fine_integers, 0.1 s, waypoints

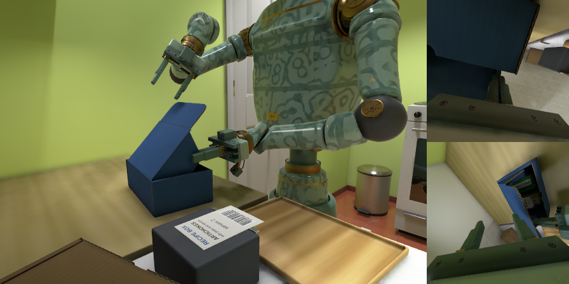R 500 -30 282, 61 9 -78, -77 25 -58, 62. L 491 121 117, 99 8 -10, -9 100 -3, 2. Base. Camera 742 677 279, -47 -86 -20, -88 48 -3
49957,-3046,28152,-15732,19790,-4467,6186,49085,12126,11719,-935,16671,433,221,0,0,0

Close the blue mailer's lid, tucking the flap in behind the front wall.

50486,1130,27659,-18406,18961,-5194,6186,49215,12115,11699,-983,16788,521,0,-2,0,3
